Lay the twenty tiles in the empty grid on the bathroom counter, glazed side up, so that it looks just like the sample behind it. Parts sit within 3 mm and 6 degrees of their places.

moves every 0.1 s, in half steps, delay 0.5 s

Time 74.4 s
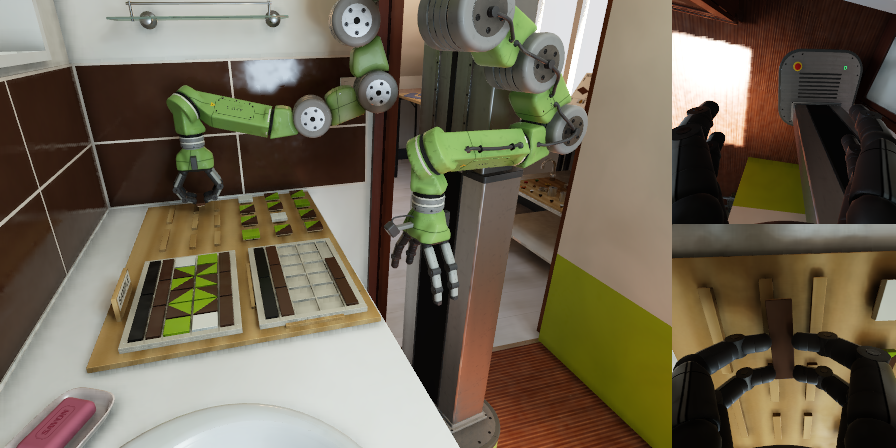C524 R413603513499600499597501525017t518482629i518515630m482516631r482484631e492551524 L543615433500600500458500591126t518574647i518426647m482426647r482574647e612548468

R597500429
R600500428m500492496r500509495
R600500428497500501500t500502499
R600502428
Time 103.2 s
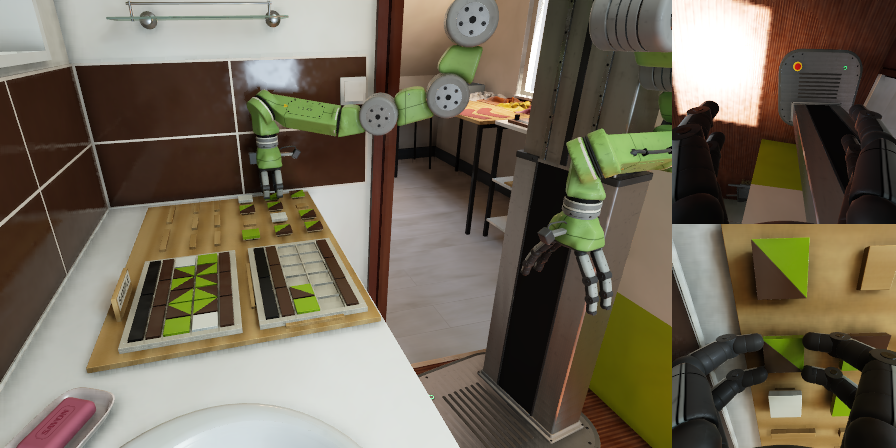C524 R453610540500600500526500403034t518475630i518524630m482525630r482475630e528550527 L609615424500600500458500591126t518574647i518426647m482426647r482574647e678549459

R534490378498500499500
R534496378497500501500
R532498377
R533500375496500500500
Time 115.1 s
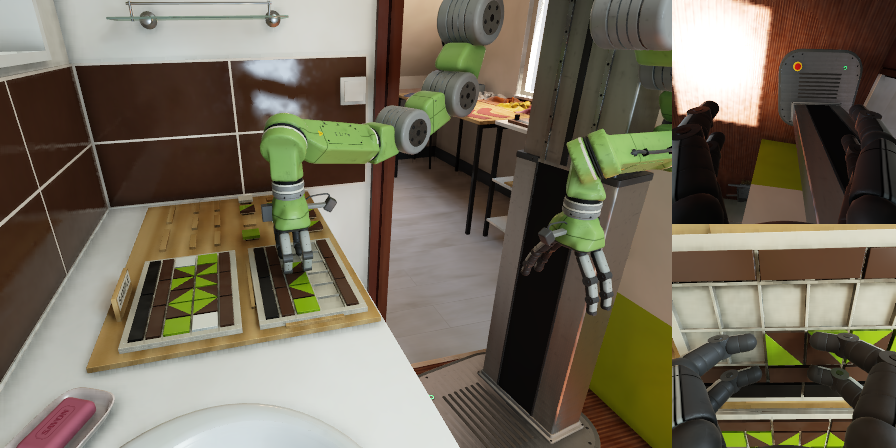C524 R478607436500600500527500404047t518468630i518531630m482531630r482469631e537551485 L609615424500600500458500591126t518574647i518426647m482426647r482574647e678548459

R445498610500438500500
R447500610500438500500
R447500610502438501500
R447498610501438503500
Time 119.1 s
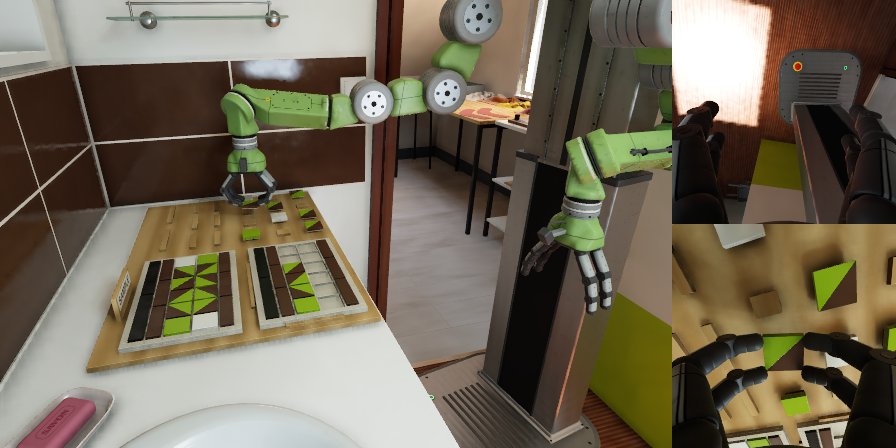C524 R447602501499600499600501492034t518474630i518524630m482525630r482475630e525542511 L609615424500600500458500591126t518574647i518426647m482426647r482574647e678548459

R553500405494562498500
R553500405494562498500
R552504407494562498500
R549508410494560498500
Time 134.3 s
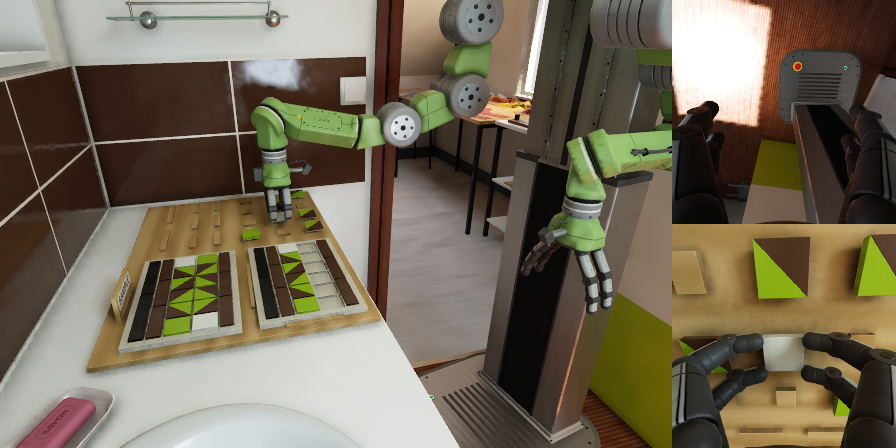C524 R462609502500600500525500403034t518475631i518524630m482524630r482475630e539553513 L609615424500600500458500591126t518574647i518426647m482426647r482574647e678548459

R543494386497500501500
R543498386
R543500388496500500500
R545500389
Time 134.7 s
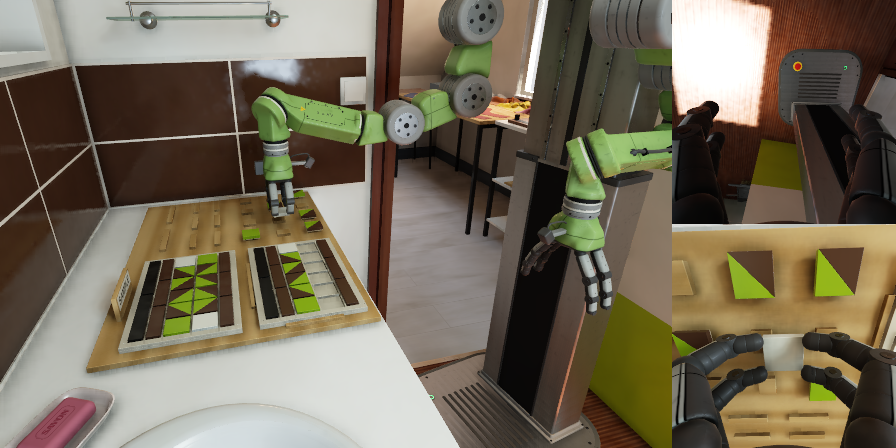C524 R467603490500600499525499403034t518475630i518524630m482524630r482475630e541553508 L609615424500600500458500591126t518574647i518426647m482426647r482574647e678548459

R545500389497498501500
R543498386497498503500
R543498386e500492451
R545498389496500500500e501488449
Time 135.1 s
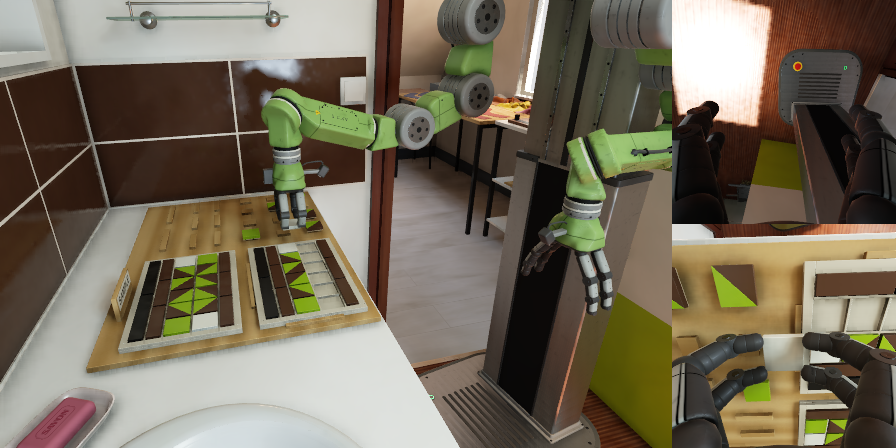C524 R476602465499600499525499403034t518475630i518524630m482524630r482475630e544554500 L609615424500600500458500591126t518574647i518426647m482426647r482574647e678548459

R545498389496500500500e500484446
R544504390
R541508393495500502500
R532520414
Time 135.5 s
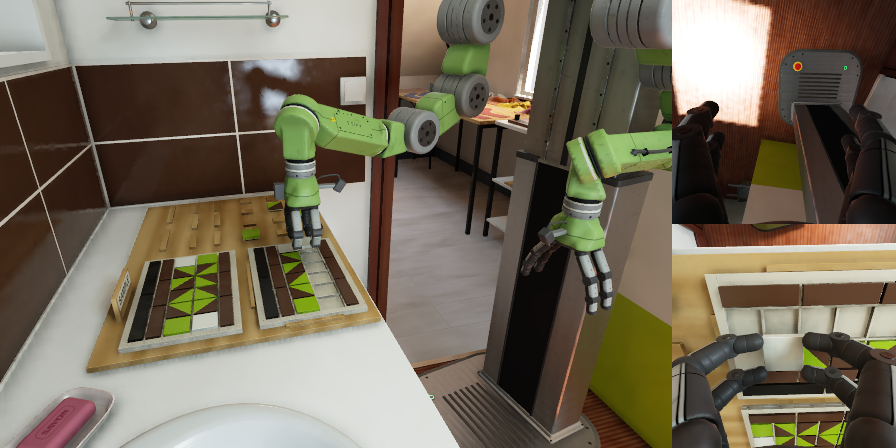C524 R485602441497600497526498403034t518475630i518524630m482524630r482475630e545553490 L609615424500600500458500591126t518574647i518426647m482426647r482574647e678548459

R524526441
R511520472
R503506493
hold
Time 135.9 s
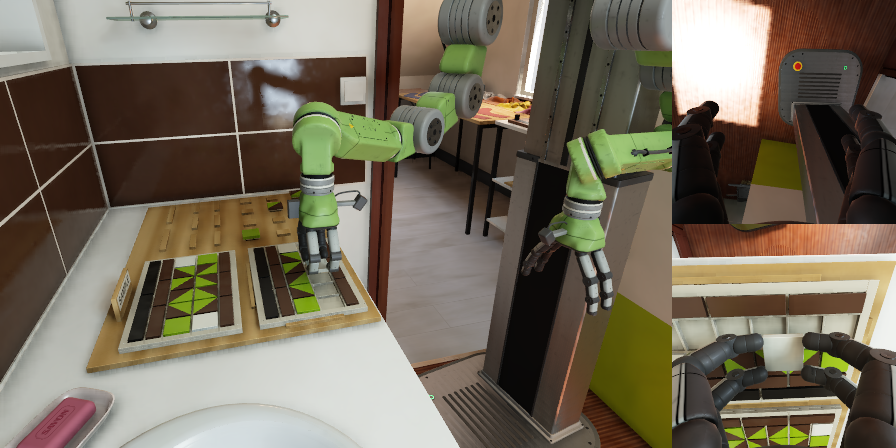C524 R494603418497600496526497403034t518475630i518524630m482524630r482475630e545550477 L609615424500600500458500591126t518574647i518426647m482426647r482574647e678548459

hold
hold
hold
R501506503
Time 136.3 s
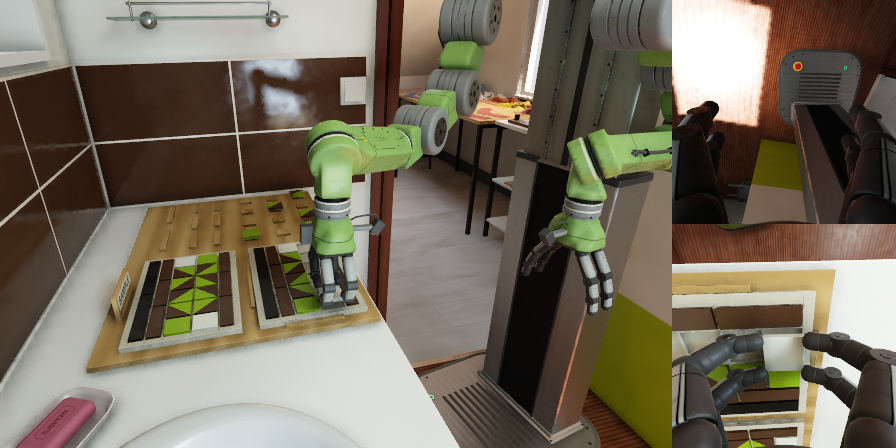C524 R498607406497600495526496403034t518475630i518524630m482524630r482475630e545549472 L609615424500600500458500591126t518574647i518426647m482426647r482574647e678548459

R501512503
R503512503
R502508505
R501506503506502496500
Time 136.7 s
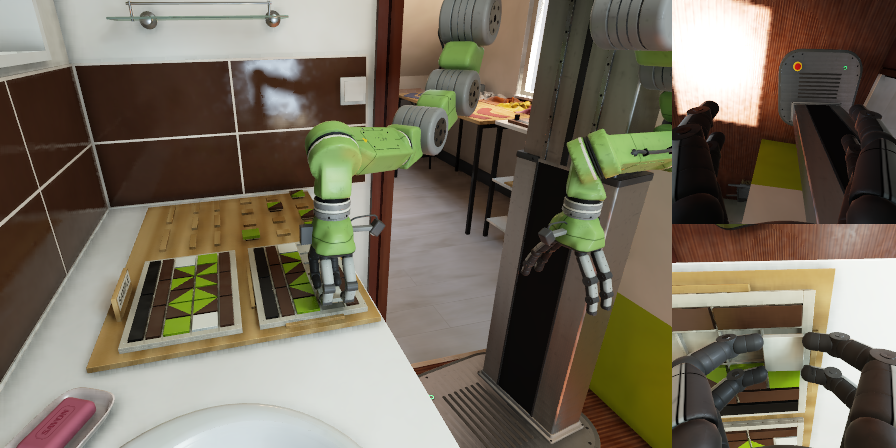C524 R497607407496600494526495404034t518475630i518524630m482524630r482475630e545549473 L609615424500600500458500591126t518574647i518426647m482426647r482574647e678548459

R500506500512502492500
R500504500510500496500
hold
R501498503500500500500
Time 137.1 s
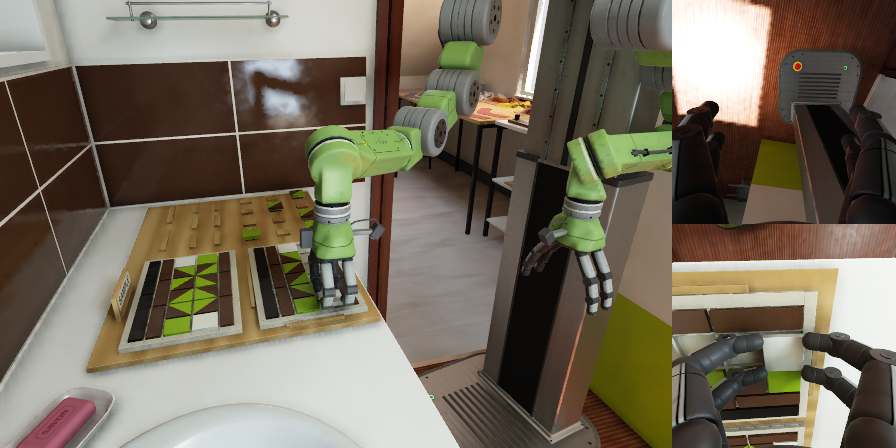C524 R498609407496600494526495404034t518475630i518524630m482524630r482475630e545550473 L609615424500600500458500591126t518574647i518426647m482426647r482574647e678548459

hold
R501498503t500503499i500495498m500495498r500505498
Rt500501500i500498500m500498500r500502500
Rt500499500i500501500m500501500r500499500
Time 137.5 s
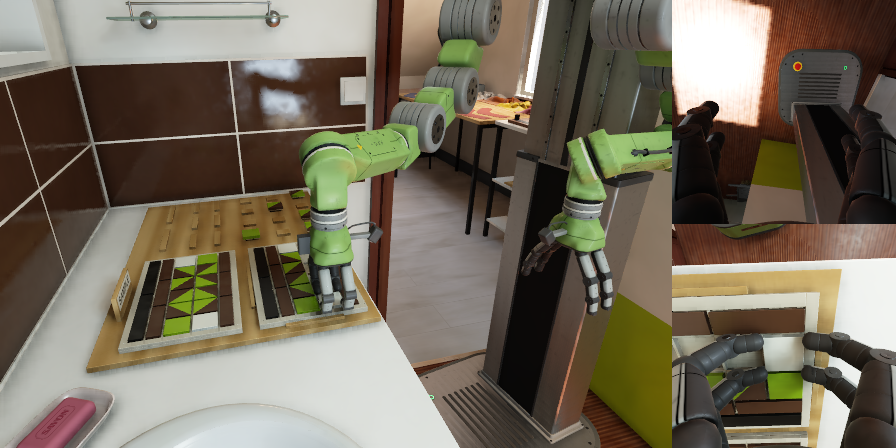C524 R498610407500600500525500403034t518475630i518524630m482524630r482475630e543547469 L609615424500600500458500591126t518574647i518426647m482426647r482574647e678548459

Rt500498500r500498500
Rt500497500i500503500m500503500r500497500
Rt500497500i500503500m500503500r500497500
R501498503t500495500i500506500m500506500r500495500
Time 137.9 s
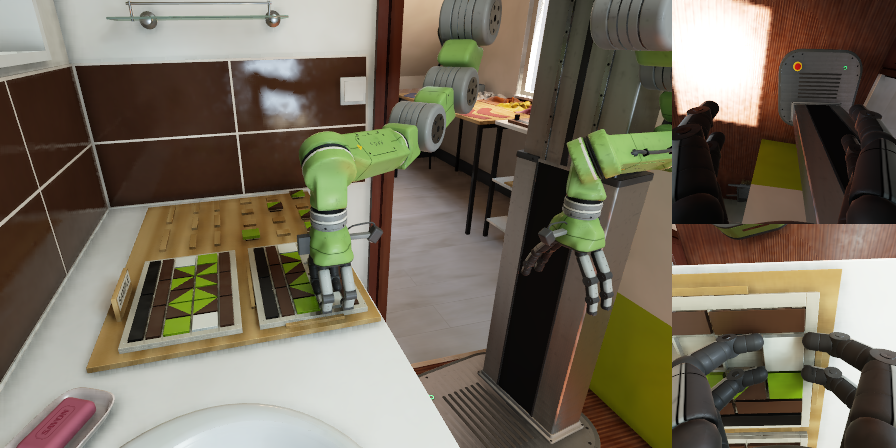C524 R498610407500600500525500403034t518475630i518524630m482524630r482475630e543547469 L609615424500600500458500591126t518574647i518426647m482426647r482574647e678548459

R501488503r500495500
R500478506i500504500m500504500
R496468526
R493466555
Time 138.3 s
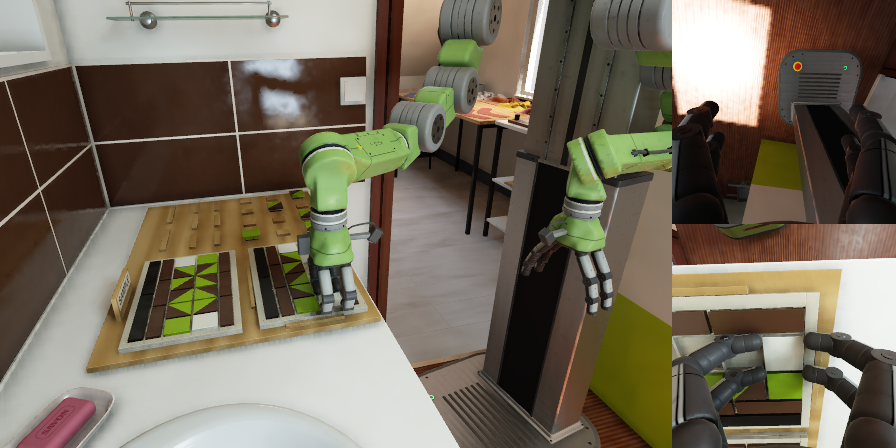C524 R498610407500600500525500403038t518472630i518527630m482527631r482473630e543547469 L609615424500600500458500591126t518574647i518426647m482426647r482574647e678548459

R487470592
R483480618
R480488632
R481496633
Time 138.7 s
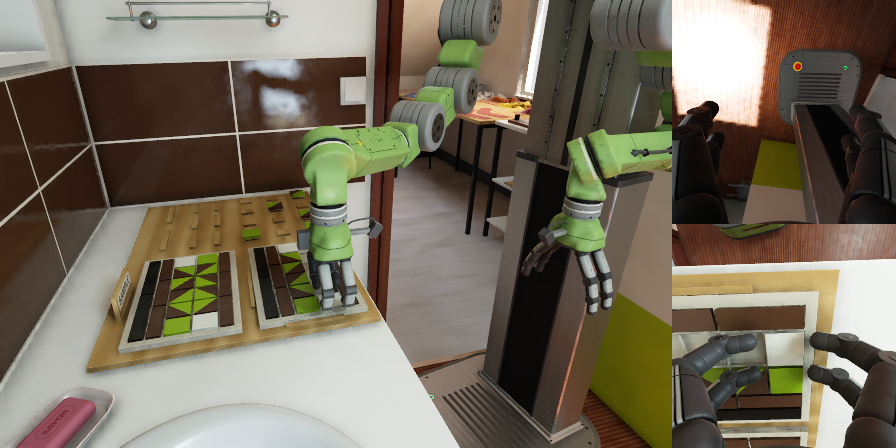C524 R497607409500600500525500403047t518468630i518531630m482531631r482468630e543547471 L609615424500600500458500591126t518574647i518426647m482426647r482574647e678548459

R480500632e524508574 Le499500497
R480502630
R480500630
R480502632
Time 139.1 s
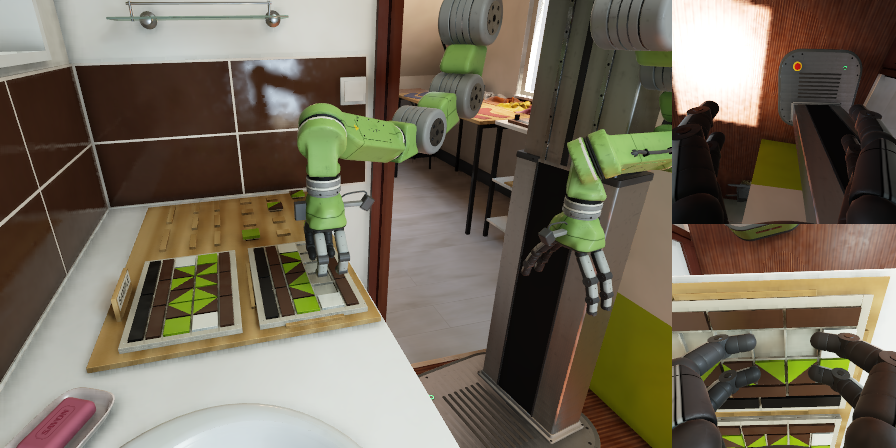C524 R495602427499600499525499403048t518468630i518532630m482532631r482468630e545551482 L609615424500600500458500591126t518574647i518426647m482426647r482574647e678548459

R480506632
R482516626
R485530602
R489538571
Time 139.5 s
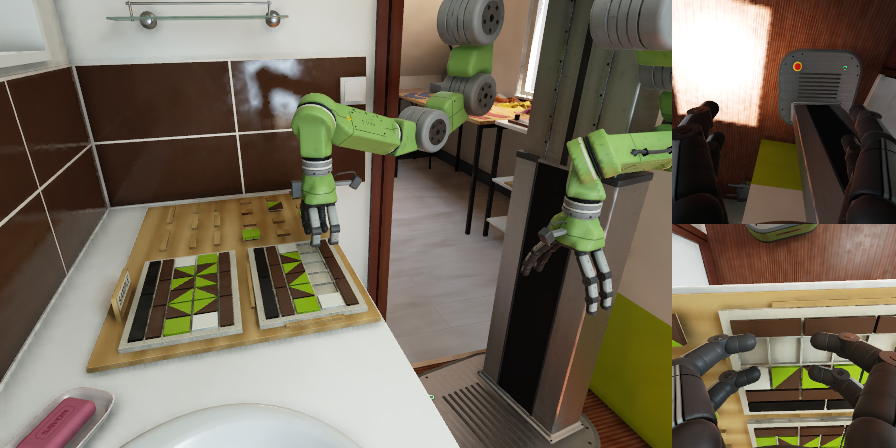C524 R490602458500600499525499403048t518468630i518532630m482532631r482468630e552555501 L609615424500600500458500591126t518574647i518426647m482426647r482574647e678548459

R494528536
R499512513
hold
hold
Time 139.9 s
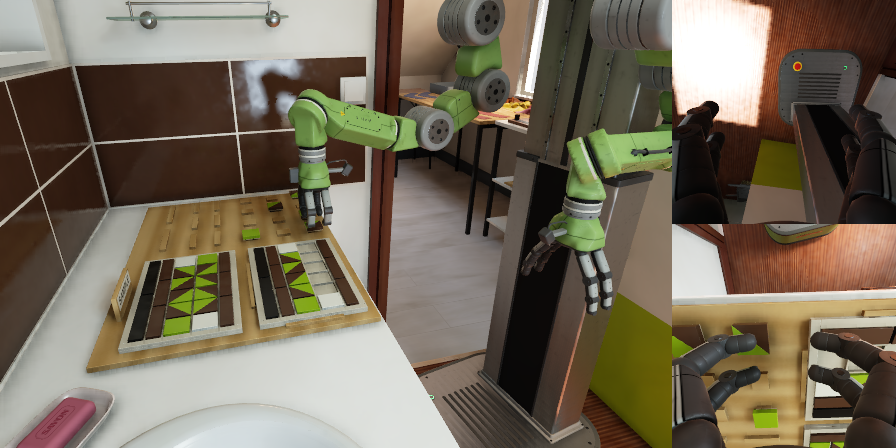C524 R487605482500600499525499403048t518468630i518532630m482532631r482468630e557557511 L609615424500600500458500591126t518574647i518426647m482426647r482574647e678548459

R500506500t500502500i500498500m500497500r500503500
R498512499t500508500i500492500m500492500r500508500
Rt500502501i500498500m500498500r500502500
R500502500t500503500i500495499m500495499r500505499
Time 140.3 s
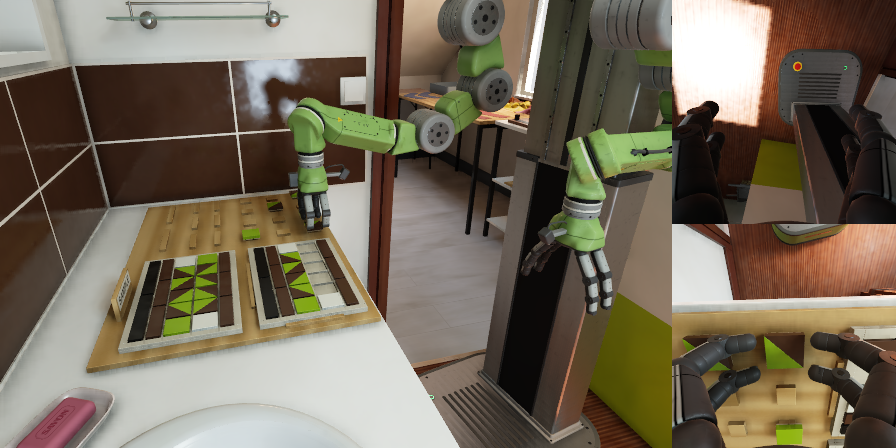C524 R486609487500600500525500403048t518468630i518532630m482532631r482468630e558558512 L609615424500600500458500591126t518574647i518426647m482426647r482574647e678548459

Rt500504499i500493498m500493498r500507498
Rt500505498m500492497r500508497
Rt500503499i500496499m500495499r500504499
Ri500496499m500496499r500504499
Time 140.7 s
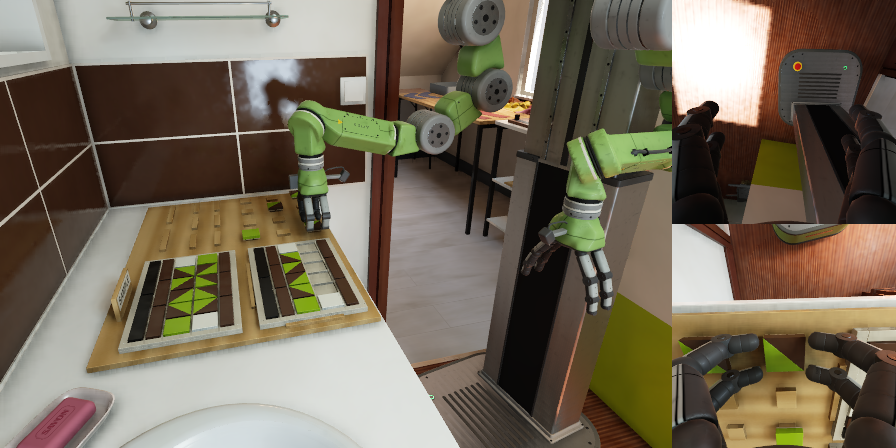C524 R486611487500600500525500403038t518473630i518527630m482527631r482473630e558559512 L609615424500600500458500591126t518574647i518426647m482426647r482574647e678548459

Rt500503499m500495498r500505498
R502500501i500494498m500494498r500506498
R502490501
R501476496
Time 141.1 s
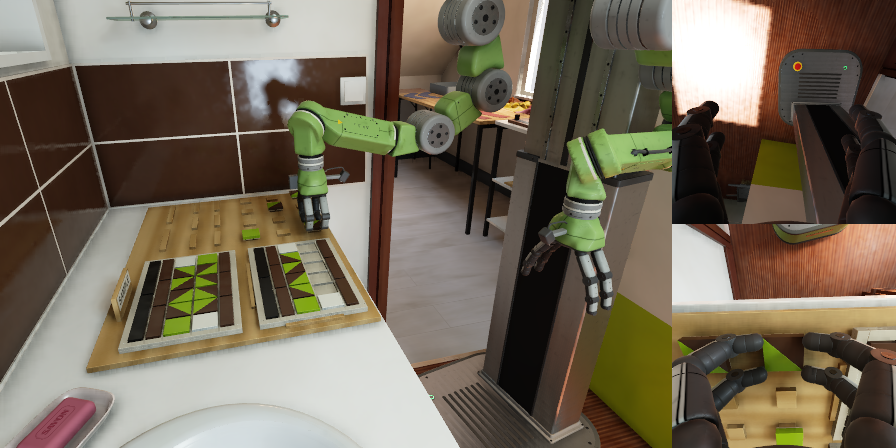C524 R486610487500600500525500403034t518475630i518524630m482524630r482475630e558559512 L609615424500600500458500591126t518574647i518426647m482426647r482574647e678548459

R503466477500498500500
R506466453
R510472422497500501500
R514480400
R517490388497500501500
R517496388497500501500
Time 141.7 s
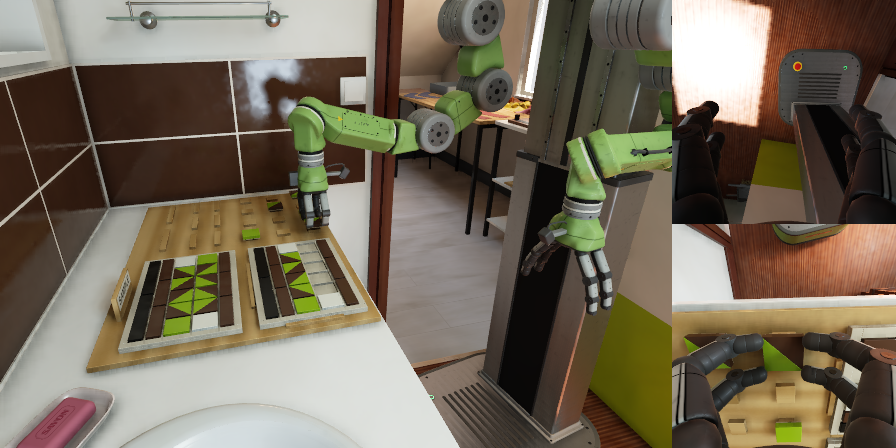C524 R486606486500600500526500403034t518474630i518524630m482524630r482475630e557557511 L609615424500600500458500591126t518574647i518426647m482426647r482574647e678548459

R517498388495500502500e482492454
R517500388
R517500388495500502500
R514500389495500502500
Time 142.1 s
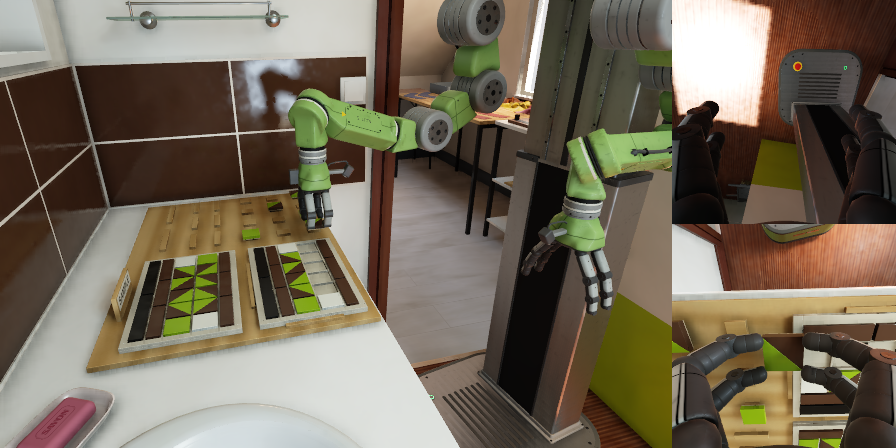C524 R488602466499600499526499403034t518474630i518524630m482524630r482475630e554556505 L609615424500600500458500591126t518574647i518426647m482426647r482574647e678548459

R514504389495500502500
R515510394495500502500
R513520415
R509526439
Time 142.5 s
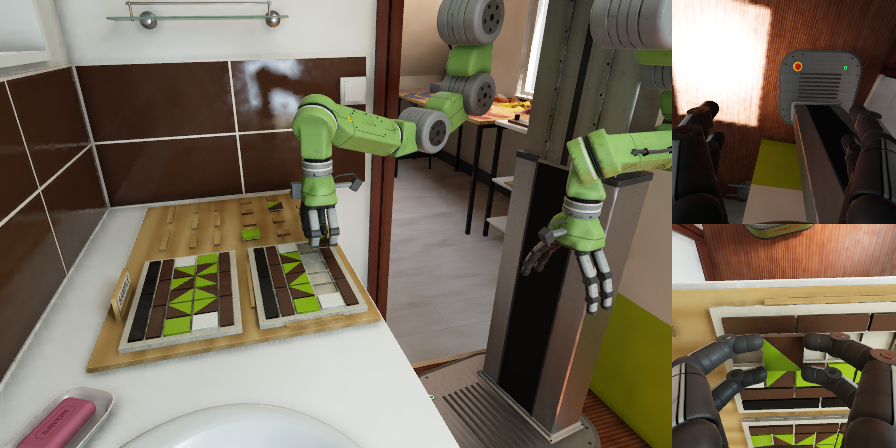C524 R491602446498600498526498403034t518474630i518524630m482524630r482475630e551555497 L609615424500600500458500591126t518574647i518426647m482426647r482574647e678548459

R506520470
hold
hold
R499500504497500501500
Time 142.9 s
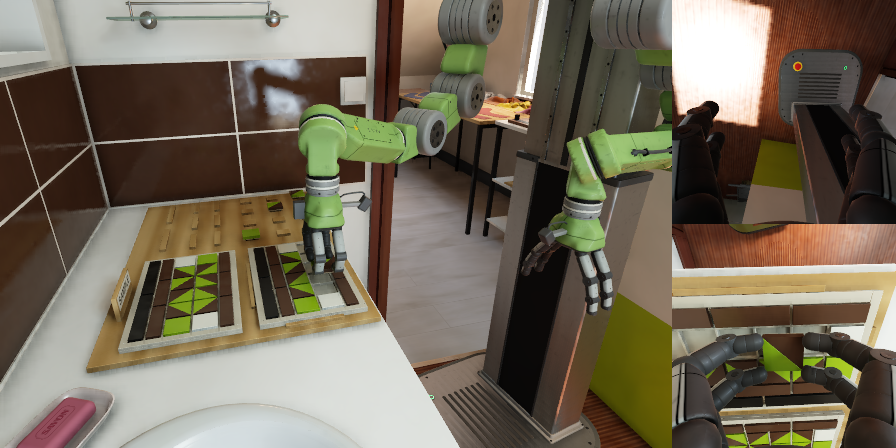C524 R494605421497600496526496403034t518474630i518524630m482524630r482475630e546552482 L609615424500600500458500591126t518574647i518426647m482426647r482574647e678548459

hold
R501500503
hold
hold
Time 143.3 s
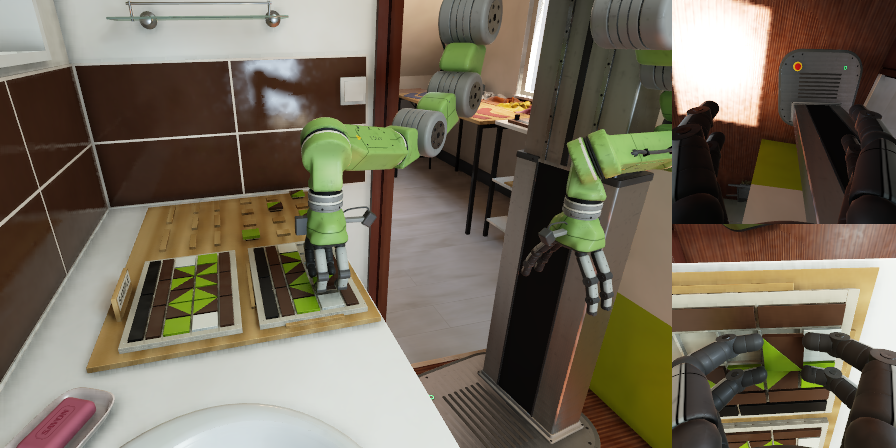C524 R495607417497600495526496403034t518474630i518524630m482524630r482475630e546552479 L609615424500600500458500591126t518574647i518426647m482426647r482574647e678548459

R499504502
R499510502502500501500
R501512503
R503508503503500499500
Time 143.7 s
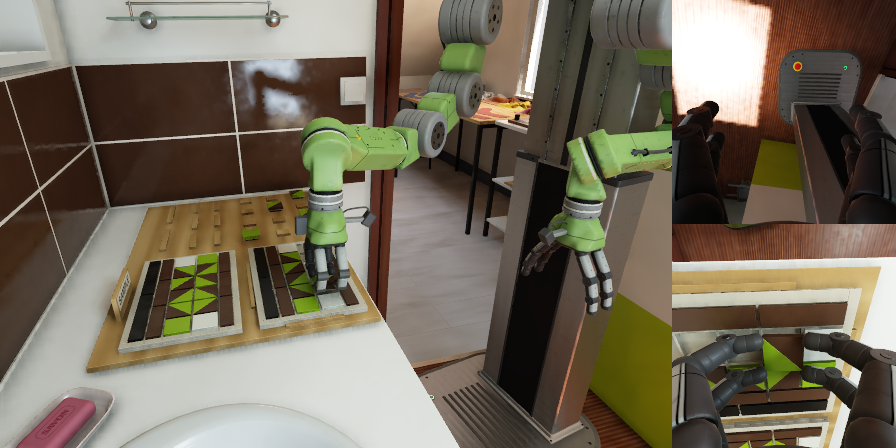C524 R495607417496600494526495403034t518474630i518524630m482524630r482475630e546552480 L609615424500600500458500591126t518574647i518426647m482426647r482574647e678548459

R503504503506500496500
R500500500511500494500
R500500500510500496500
hold
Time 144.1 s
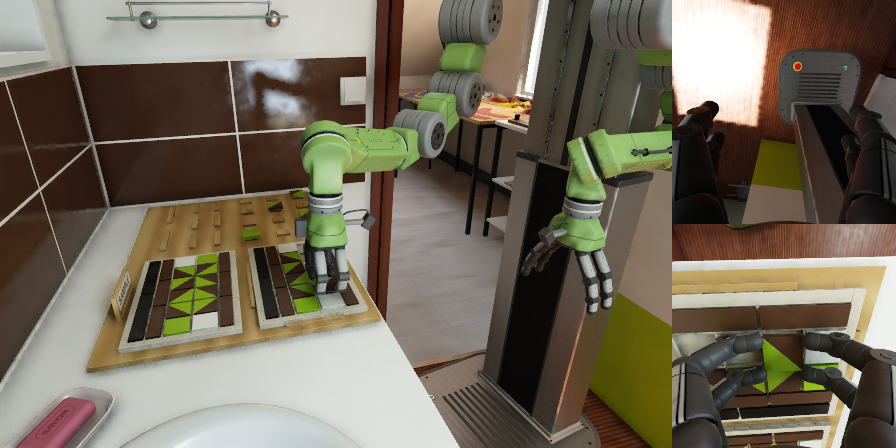C524 R494609417496600495526496403034t518474630i518524630m482524630r482475630e546553480 L609615424500600500458500591126t518574647i518426647m482426647r482574647e678548459

hold
hold
Rt500502499i500497499m500497499r500503499
Rt500499500i500499500m500499500r500501500
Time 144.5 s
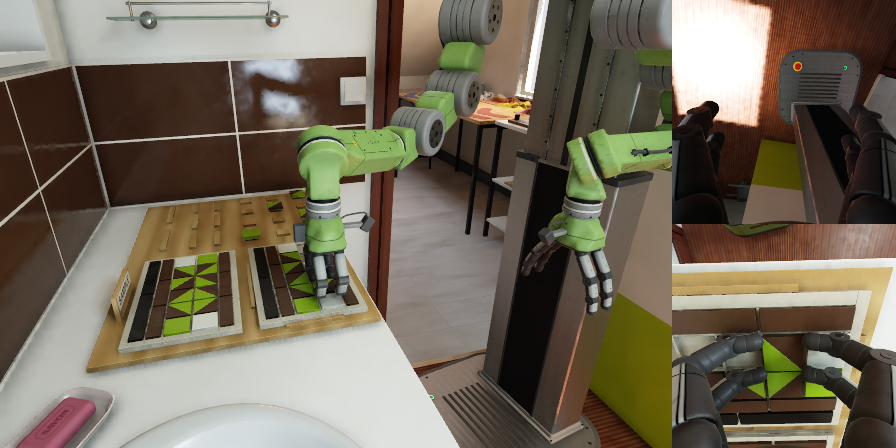C524 R495610417500600500526500403034t518474630i518524630m482524630r482475630e544551477 L609615424500600500458500591126t518574647i518426647m482426647r482574647e678548459

Ri500501500m500501500r500499500
Rt500498500i500502500m500502500r500498500
Rt500497500i500503500m500503500r500497500
R502498501t500494500i500507500m500507500r500494500
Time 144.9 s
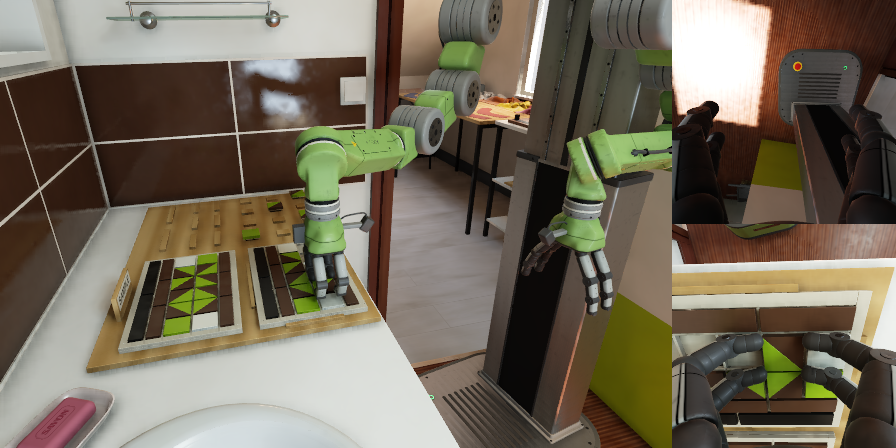C524 R495610417500600501526501403034t518474630i518524630m482524630r482475630e543550476 L609615424500600500458500591126t518574647i518426647m482426647r482574647e678548459

R502490501i500506501
R500480504m500505501r500496501
R496470526
R491466555
